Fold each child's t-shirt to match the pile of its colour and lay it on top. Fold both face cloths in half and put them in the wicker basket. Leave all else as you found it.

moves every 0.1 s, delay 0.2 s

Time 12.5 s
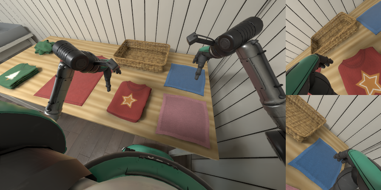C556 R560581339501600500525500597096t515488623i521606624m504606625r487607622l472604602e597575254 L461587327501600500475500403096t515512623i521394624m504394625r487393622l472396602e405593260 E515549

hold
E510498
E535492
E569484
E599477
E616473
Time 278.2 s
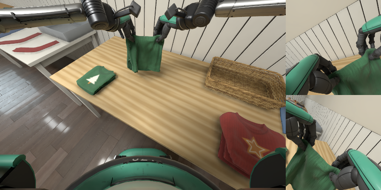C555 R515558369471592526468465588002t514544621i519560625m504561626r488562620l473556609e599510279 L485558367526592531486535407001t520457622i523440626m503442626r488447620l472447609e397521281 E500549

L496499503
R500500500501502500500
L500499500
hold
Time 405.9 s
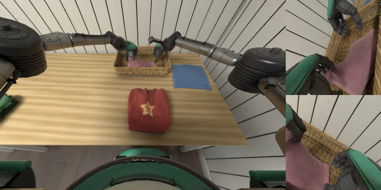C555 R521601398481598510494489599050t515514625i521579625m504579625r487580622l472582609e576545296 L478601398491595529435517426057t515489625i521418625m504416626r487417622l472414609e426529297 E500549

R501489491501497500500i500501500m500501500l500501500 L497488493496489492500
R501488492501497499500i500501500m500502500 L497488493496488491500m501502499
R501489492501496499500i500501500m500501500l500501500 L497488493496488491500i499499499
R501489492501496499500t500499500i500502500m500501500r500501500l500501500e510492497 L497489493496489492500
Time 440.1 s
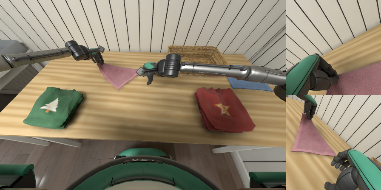C555 R501599342486598510470486594047t515517624i521578625m504578625r487579622l472580609e596546286 L430603383509597522511521403000t513456624i521451625m501447627r487453622l473451610e389537276 E500549

R470516505498502500500t500503500r500499500l500499500
R469516506498502499500t500501500i500499500m500499500e467507515
R469515506498502499500t500502500i500499500r500498500l500499500e466506513
R471513507498502500500t500499500m500499500r500499500e468507510
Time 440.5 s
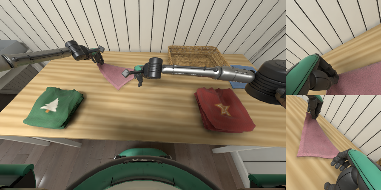C555 R488606344487599507472489596045t515518624i521577625m504578625r487578622l472580609e583550292 L430603383509597522511521403000t513456624i521451625m501447627r487453622l473451610e389537276 E500549

R472513507498502500500t500502500i500499500r500499500l500499500e469508508
R472512507499502500500t499500500m500499500e468507507
R472510508499502500500t500502500i500499500r500499500
R471509509499502499500t500499500m500499500
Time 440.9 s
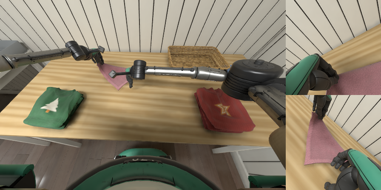C555 R476612348488599505475492597043t515518624i521576625m504577625r487577622l472579609e569553296 L430603383509597522511521403000t513456624i521451625m501447627r487453622l473451610e389537276 E500549

R472509509499502499500t501500500m500499500l501499500
R474508509499502500500
R479508507498501500500t500502500i500499500r500499500l500499500
R485508505498501500500t500507499i500496500m500499500l500499500
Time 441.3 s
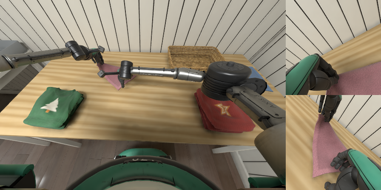C555 R464616352489599503478495597043t515518624i521575625m504575625r487576622l473578609e554556297 L430603383509597522511521403000t513456624i521451625m501447627r487453622l473451610e389537276 E500549

R490507503t499500500i500499500
R495507501
R498507500
R499507501t500499500
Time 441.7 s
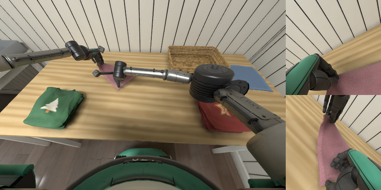C555 R459619353489599501479497598039t515520624i521574625m504575625r487575622l472577609e547558296 L430603383509597522511521403000t513456624i521451625m501447627r487453622l473451610e389537276 E500549

R499507500
R499507500
R499505500
R499504500
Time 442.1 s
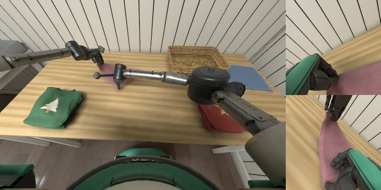C555 R458623354489599501479497598040t515519624i521574625m504574625r487575622l472577609e546559295 L430603383509597522511521403000t513456624i521451625m501447627r487453622l473451610e389537276 E500549

R500503499e498498501
R500503499
Rm500501501
hold
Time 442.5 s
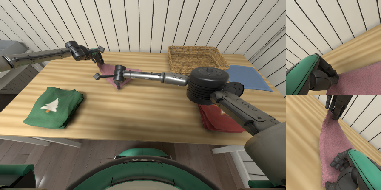C555 R458623354489599502479496598040t515519624i521574625m504574625r487575622l472577609e545559296 L430603383509597522511521403000t513456624i521451625m501447627r487453622l473451610e389537276 E500549

hold
Rm500500501
R500504500t500502500i500498500m500498500r500498500l500498500
Rt501506500i500497500r500494500l500494500
Rt501513498i500493499m500497499l500494500
Rt501518496i500491498m500496499r500495500l500495500
R500504499i500492498m500495499r500496500l500497500
Rt500507498m500496500r500496500l500496500
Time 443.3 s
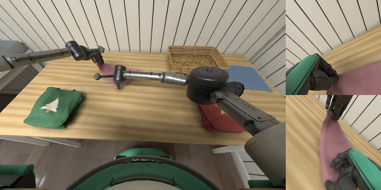C555 R458623354489599502479496598029t516527623i521569625m504572624r487570622l472571609e545559296 L430603383509597522511521403000t513456624i521451625m501447627r487453622l473451610e389537276 E500549

R501503499499501500500t500499501i500499500r500496500
R501503499t500496502i500500501m500498501r500496500l500497500
Rt500496502i500501501l500498500
Rt500499501i500499501m500498501r500497500l500498500
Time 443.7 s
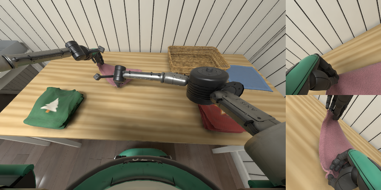C555 R458624354489599502479496598015t516536621i521564624m504568624r487566622l472567609e545559296 L430603383509597522511521403000t513456624i521451625m501447627r487453622l473451610e389537276 E500549

Rt500502500i500498500m500498500r500497500l500497500
Rt500503499i500497499m500497500r500497500
Rt500506499i500496499m500497500r500497500l500498500
Rt500507498i500496499m500497500
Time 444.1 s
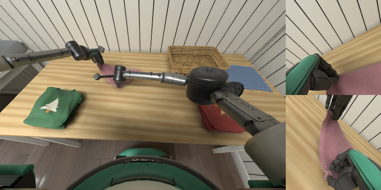C555 R458624354489599502479496598015t516535622i521563624m504566624r487563622l472564609e545559296 L430603383509597522511521403000t513456624i521451625m501447627r487453622l473451610e389537276 E500549

Rt501511496i500494498m500496499l500499500
Rt501513495i499493498m500495499r500498500l500498500
Rt501512495i499493498m500495499
Rt502514494i499490497m500495499r500498500
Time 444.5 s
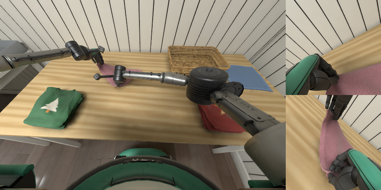C555 R458624354489599502479496598004t516542620i521559623m504562623r487561621l472563609e545559296 L430603383509597522511521403000t513456624i521451625m501447627r487453622l473451610e389537276 E500549

Rt502516493i500488496m500495499r500498500l501498500
Rt503518491i500487495m500495499r500497500
Rt503520490i500485495m500496499l500497500
Rm500497499r500497501
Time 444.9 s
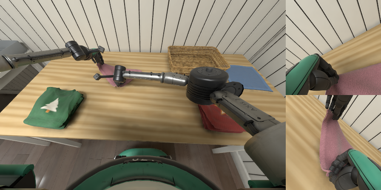C555 R458624354489599502479496598000t516544620i521559624m504556622r488559621l472560609e545559296 L430603383509597522511521403000t513456625i521451625m501447627r487453622l473451610e389537276 E500549

Rt503520490i499483494m500497499l500498500
Rt504518491r500497500l500498500
Ri498484494m500495499l500498500
Rt504515492r500497500l500498500
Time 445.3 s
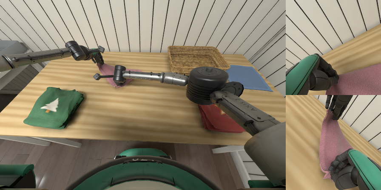C555 R458624354489599502479496598000t515551618i522555624m504555622r488556622l472558609e545559296 L430603383509597522511521403000t513456625i521451625m501447627r487453622l473451610e389537276 E500549

Rt504516492i498485494m501494499l500498500
Ri498484493r500497500l500498500
Rt505517491m501494498l500498500
Rr500497500
Rt505518490m500493497
Ri499483492r501495498l500499500
Rr501495498
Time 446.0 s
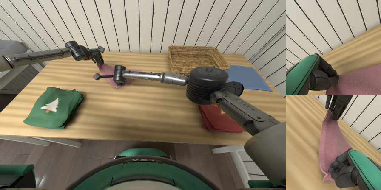C555 R458623354489599502479496598000t514551619i521555625m504554624r487552622l472553609e545559296 L430603383509597522511521403000t513456625i521451625m501447627r487453622l473451610e389537276 E500549

Ri497484493
Ri495489495l501499500
Rt504513492i497489495m501493498
R501503499
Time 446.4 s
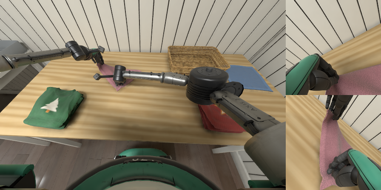C555 R458624354489599502479496598000t513556617i520550623m503553623r488549620l472553609e545559295 L430603383509597522511521403000t513456625i521451625m501447627r487453622l473451610e389537276 E500549

Rt502486508i501503503m501499502r499499501l500497500
R501503499t502487508i500502503m501497502
R501501499t501488507i500499501
R502499499t501492505i499495499
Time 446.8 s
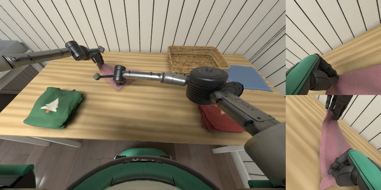C555 R458623354489599502479496598000t514554620i522551626m503553625r487548621l472550609e545559296 L430603383509597522511521403000t513456625i521451625m501447627r487453622l473451610e389537276 E500549

R502497499t501493504m501500499
Rt502496501i498494498m501496498
Rt503509494i497485494m501491496
Rt505522487i496477489m501486494
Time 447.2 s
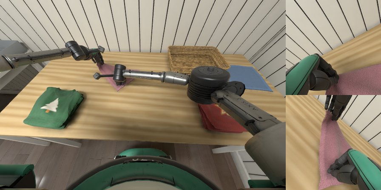C555 R458622354489599501479497598000t514555621i522553626m504553626r487547621l472549609e546558296 L430603383509597522511521403000t513456624i521451625m501447627r487453622l473451610e389537276 E500549

Rt505524487i497477489m502486494
hold
Ri497480490
hold
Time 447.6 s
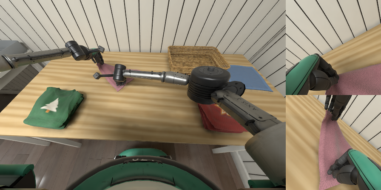C555 R458622354489599501480497598000t512556620i521549625m502549626r487547621l472549609e546558296 L430603383509597522511521403000t513456624i521451625m501447627r487453622l473451610e389537276 E500549

hold
hold
hold
hold
hold
hold
hold
hold
hold
hold
Rm503490494
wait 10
R500497500500497500500i497481490 L500500500499500500500
R499495500501494500500t505516491i497483492m503492495r500501500l500501500
R499493500501493501500t504498500i499498499m502499498r500506501l500505500 L501500500499500500500
R499493500500494501500t502488504i499501500m501502499r500505500 L501501499498500500500
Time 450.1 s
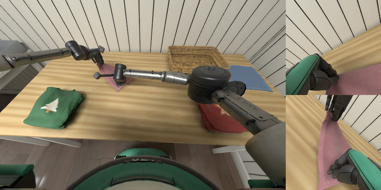C555 R458621354489599501475496597000t513557620i522548625m502549626r487547621l472549609e547558296 L430603383509597521511520403000t513456624i521451625m501447627r487453622l473451610e390537276 E500549

R499493500500494501500t501480504i499508500m501507499r500508500l500510500
R498495500501493500500t501485504i500502501m500502500r500502500l500503500 L501501500498500500500
R498497500501493500500t500479504i501508502m501507501r500506500l500506500 L501501500
R498499500500494501500t500482504i502506502m500504501r500502500l500501500 L501501499499500500500
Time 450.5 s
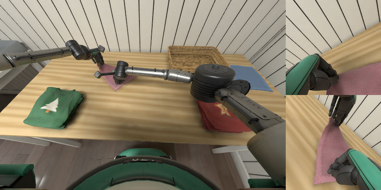C555 R457619354488599500466496594000t514555618i522551625m503552624r487555621l472558609e549557296 L431604383509598518511517402000t513456624i521451625m501447627r487453622l473451610e390537277 E500549

R498500500500494501500t499477504i501511502m499510501r500507500l500507500 L501502499498500500500
R498500501501493501500t499484504i501504501m500505501r500499500l500499500 L501502499
R497499501501493501500t499479504i502514503m499510502r500504500l500504500 L501501500498500500500
R497499501500493501500t500493501i501507501m501502500r500501500l501500500 L501502500
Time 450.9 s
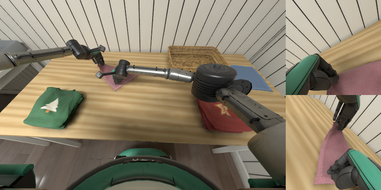C555 R456619354487599500457495590000t513540621i523553626m503558625r487559621l472562609e549557296 L431605382509598516511515402000t513456624i521451625m501447627r487453622l473451610e391537278 E500549

R497500501500494500500t501492501i500513501m501507500r500507500l500507500 L501501500499500500500
R497500501501494500500t501498501i500507499m501502500r500502500l500502500 L501501499498501500500
R497499500501493501500t501494501i499511499m500507500r500506500l500507500 L501501499
R497499501500493501500t501500501i499503498m500501500r500501500l500501500 L501501499499500500500
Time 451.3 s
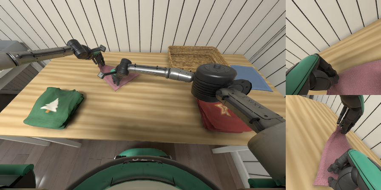C555 R455619354487599499448494585018t513530622i523561628m504563625r487564621l472566610e549557296 L431605382509599513510512401000t513456624i521451625m501447627r487453622l473451610e391537278 E500549

R498500501500494501500t501495501i499507499m500505500r500506500l500506500 L501501500498500499500
R498499501501494501500t501497501r500503500l500503500 L501501500
R499499501501493500500t501492501i499508499m500508500r500508500l500508500 L500501500499500500500
R500500500500494500500t501488501i499512499m500512500r500512500l500511500 L501501499498500500500
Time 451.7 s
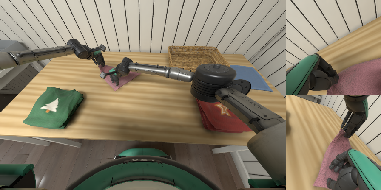C555 R454619354486599498440493580027t514526624i522568626m504568625r487568621l472571610e549557296 L432606382510599511510510401000t513456624i521451625m501447627r487453622l473451610e392537279 E500549

R500500500500496501500t500486501i499513500m500513500r500512500l501511500
R500500500t500490500r500509500l501507500 L500499500
R500499500500500500500l500505499
L500499500
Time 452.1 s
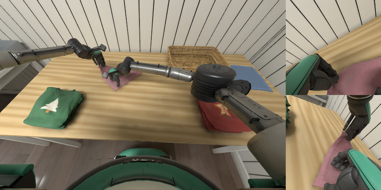C555 R453619355486599497435493575055t515512625i521582626m504581625r487581622l473583610e549557296 L432606382510599509510508401000t513456624i521451625m501447627r487453622l473451610e392537279 E500549

R500501499
R500504499
R500506500
R500507500
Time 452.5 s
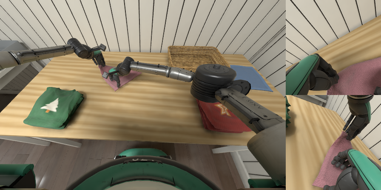C555 R453619354486599497435493576057t515511624i521582626m504583625r487583622l472585609e549557296 L432606382510599509510508401000t513456624i521451625m501447627r487453622l473451610e392537279 E500549

R500508499
R500508499e497500500
R500507500
R500505500
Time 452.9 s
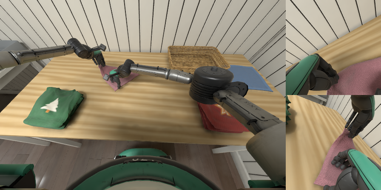C555 R453623354486599497435493576057t515511624i521582626m504583625r487583622l472586609e548559296 L432606382510599509510508401000t513456624i521451625m501447627r487453622l473451610e393537279 E500549

hold
hold
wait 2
Rt501500500
L499500501
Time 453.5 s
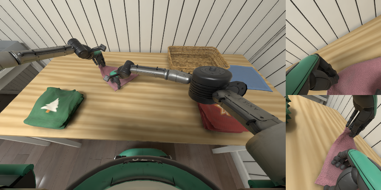C555 R453624355486599497435493576057t514511624i521582626m504583625r487583622l472586609e547558296 L432606382510599509510508401000t513456624i521451625m501447627r487453622l473451610e393537280 E500549

hold
Rt501500501
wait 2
R500500500
R499496500t502500500
R499493501
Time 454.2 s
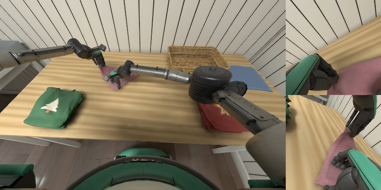C555 R453623355486599497435493576057t515511625i521582626m504583625r487583622l472586609e547558296 L432607382510599509510508401000t513456624i521451625m501447627r487453622l473451610e393537280 E500549

R499491501t500499500
R496494501t499500500
R492497502
R491500503
